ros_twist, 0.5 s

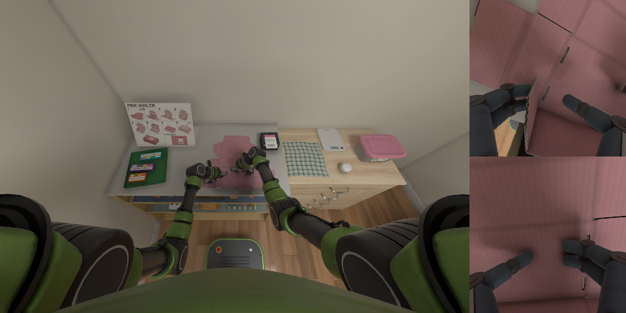R 559 -49 865, 1 -2 -100, -3 -100 2, 40, tips 0 -29 130, 12 28 131, -12 28 131. L 504 116 896, 18 -1 -98, 31 -95 6, 41, tips 0 29 130, 12 -28 130, -12 -28 131. Base. Head 0 57. Camera 100 2 1781, 54 0 -84, 0 -100 0

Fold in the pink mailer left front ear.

right_twist: {linear: {x: 0.000, y: 0.000, z: 0.000}, angular: {x: 0.00, y: 0.00, z: 0.00}}
right_gripper: {position: 0.042}
right_thumb: {thumb_x: 0.000, thumb_y: 0.000, thumb_z: 0.000}
right_index: {index_x: 0.000, index_y: 0.000, index_z: 0.000}
right_middle: {middle_x: 0.000, middle_y: 0.000, middle_z: 0.000}
left_twist: {linear: {x: -0.016, y: -0.084, z: -0.004}, angular: {x: 0.13, y: -0.01, z: -0.65}}
left_gripper: {position: 0.040}
left_thumb: {thumb_x: 0.000, thumb_y: 0.000, thumb_z: 0.000}
left_index: {index_x: 0.000, index_y: 0.000, index_z: 0.000}
left_middle: {middle_x: 0.000, middle_y: 0.000, middle_z: 0.000}
cmd_vel: {linear: {x: 0.000, y: 0.000}, angular: {z: 0.000}}
head: {pan: 0.00, tilt: 0.00}
